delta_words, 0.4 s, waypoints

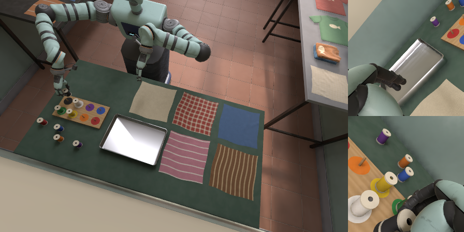R -557 869 533, 0 100 1, -25 1 -97, 24, tips 13 21 104, 17 56 105, 3 58 105. L -116 740 595, 0 100 0, 26 0 96, 81, tips 13 10 103, 18 -89 104, 3 -89 105. Base. Camera 1754, 7 91 42, 100 -8 0

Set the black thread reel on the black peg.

R left 26 down 14 near 14 cw 1 close 15t501516496i500491497m500495498 L right 0
